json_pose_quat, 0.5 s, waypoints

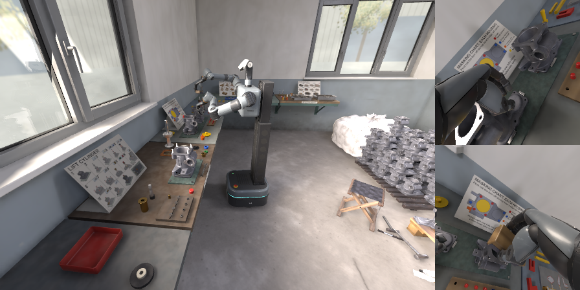R 519 -361 379, 0 -1 -100, 94 -34 0, 42, tips 16 14 123, 26 73 125, 6 73 124, -15 73 120. L 498 -205 188, 7 -4 -100, -79 61 -8, 19, tips 16 -29 123, 25 -65 125, 6 -64 124, -13 -40 66. Base. Camera 397 1685 722, -3 -90 -44, -100 4 -1
{"right": {"position": [0.519, -0.361, 0.379], "rotation": [0.002, 0.820, 0.573, -0.003], "gripper": 0.042, "thumb": [0.016, 0.014, 0.123], "index": [0.026, 0.073, 0.125], "middle": [0.006, 0.073, 0.124], "ring": [-0.015, 0.073, 0.120]}, "left": {"position": [0.498, -0.205, 0.188], "rotation": [0.021, -0.441, 0.897, -0.032], "gripper": 0.019, "thumb": [0.016, -0.029, 0.123], "index": [0.025, -0.065, 0.125], "middle": [0.006, -0.064, 0.124], "ring": [-0.013, -0.040, 0.066]}, "base": [0.000, 0.000, 0.000]}

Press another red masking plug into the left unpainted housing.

{"right": {"position": [0.519, -0.360, 0.379], "gripper": 0.027, "thumb": [0.019, 0.049, 0.115], "index": [0.024, 0.056, 0.120], "middle": [0.006, 0.063, 0.121], "ring": [-0.014, 0.067, 0.119]}, "left": {"position": [0.376, -0.309, 0.077], "rotation": [0.012, -0.268, 0.962, -0.042], "index": [0.026, -0.065, 0.125]}}
